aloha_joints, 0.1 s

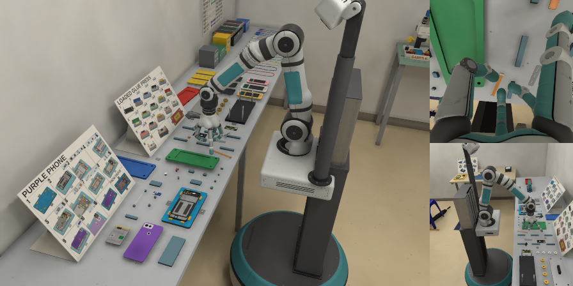R joints 4 6 130 1 44 135, 445 -22 60, 0 1 -100, -76 -65 0, 25, tips 0 -20 132, 109 -35 133, 12 17 133, -12 17 133, -112 -36 130. Torso joints 521. Base. Camera 19 1341 1033, 23 -79 -57, -96 -29 1
[0.066, 0.107, 2.263, 0.018, 0.776, 2.356, 0.16, 0.000, -0.020, 0.132, 0.109, -0.035, 0.133, 0.012, 0.017, 0.133, -0.012, 0.017, 0.133, -0.112, -0.036, 0.130, 0.521, 0.000, 0.000, 0.000]

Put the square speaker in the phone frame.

[0.211, 0.155, 2.209, 0.000, 0.778, 2.337, 0.16, 0.000, -0.021, 0.132, 0.112, -0.037, 0.129, 0.012, 0.017, 0.132, -0.012, 0.017, 0.133, -0.112, -0.036, 0.130, 0.521, 0.000, 0.000, 0.000]
